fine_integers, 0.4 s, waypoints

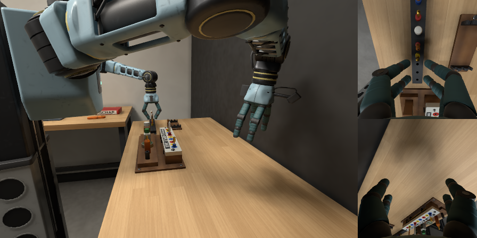R 507 -278 152, -6 12 -99, -91 -41 0, 110, tips 19 -63 131, 19 63 131, -19 63 131, -19 -63 131. L 390 323 78, 0 -1 -100, 96 -27 0, 26, tips 19 21 131, 19 -21 131, -19 -21 131, -19 21 131. Base. Camera 105 -625 309, 42 87 -25, 90 -43 -1
50653,-27757,15150,-25712,16663,1801,10985,1905,-6291,13140,1857,6314,13106,-1857,6309,13086,-1857,-6316,13107,38959,32309,7844,24961,18987,-73,2600,1857,2095,13106,1857,-2125,13135,-1857,-2080,13072,-1857,2079,13074,0,0,0

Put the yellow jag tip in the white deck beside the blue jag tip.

50636,-27798,15200,-25774,16553,1809,10980,1898,-6217,13112,1857,6338,13089,-1857,6317,13078,-1857,-6377,13115,38919,32260,6794,24982,18986,-81,1528,1857,1595,13106,1857,-1525,13135,-1857,-1680,13072,-1857,1679,13074,36,-16,1
